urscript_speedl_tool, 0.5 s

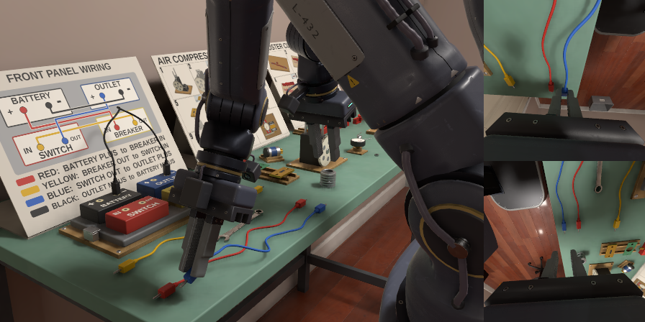R 158 255 854, 19 95 26, -80 0 61, 24. L -65 328 567, -26 91 -33, 79 0 -61, 11. Base. Camera 374, 0 30 95, 100 0 0

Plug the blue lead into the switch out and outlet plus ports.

speedl(in_tool([0.066, 0.003, 0.026, 0.01, -0.51, 0.00]), a=5) # right
rq_move(200) # right
speedl(in_tool([0.003, 0.000, -0.043, 0.00, 0.70, 0.00]), a=5) # left
rq_move(255) # left
set_base([0.000, 0.000, 0.000])
